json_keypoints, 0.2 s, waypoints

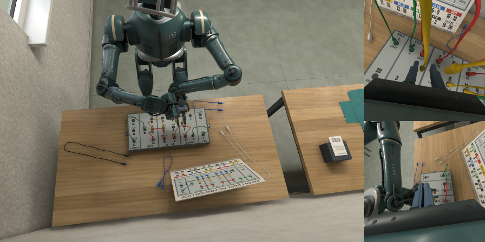R 478 78 333, -20 62 -75, 98 16 -13, 3. L 479 80 115, 63 13 -77, 20 -98 -1, 30. Base. Camera 867 -8 1243, -33 8 -94, 11 99 4
{"right": {"points": [502.3, 2.8, 423.3, 467.1, 76.0, 334.2, 489.6, 79.6, 331.2]}, "left": {"points": [403.6, 63.4, 206.7, 484.1, 55.3, 114.7, 474.1, 103.8, 115.0]}, "base": [0.0, 0.0, 0.000]}

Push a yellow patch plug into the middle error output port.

{"right": {"points": [502.4, 2.8, 423.3, 465.8, 75.7, 334.4, 491.0, 79.8, 331.1]}, "left": {"points": [403.4, 63.5, 206.9, 480.9, 69.8, 115.0, 476.9, 89.3, 115.1]}, "base": [0.1, -0.1, 0.000]}
